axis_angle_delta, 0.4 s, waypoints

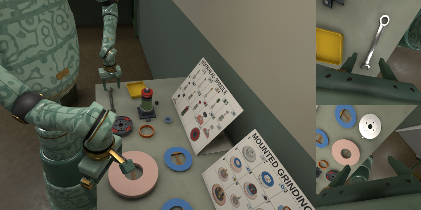R 468 -239 279, 0 0 -100, 0 -100 0, 110. L 118 319 86, 0 1 -100, -71 -70 -1, 64. Base. Camera 684 -469 811, -25 70 -67, 92 39 6

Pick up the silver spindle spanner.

right position: 0.0 0.0 0.0
left position: -1.2 -0.8 0.0; rotation: -0.04 0.05 -1.00 7.2
